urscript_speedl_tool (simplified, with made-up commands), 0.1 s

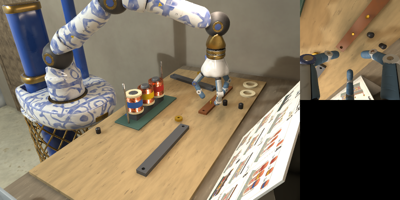R 187 420 793, -1 100 0, 89 1 -45, 60, tips 0 -38 140, 33 19 139, -33 19 139. Base. Camera 498, -4 46 89, 100 9 0

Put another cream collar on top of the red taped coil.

speedl(in_tool([0.062, 0.133, 0.055, 0.00, 0.00, -0.05]), a=5)
rq_move(149)
set_thumb([0.000, 0.000, 0.000])
set_index([0.000, 0.000, 0.000])
set_middle([0.000, 0.000, 0.000])
set_base([0.000, 0.000, 0.00])
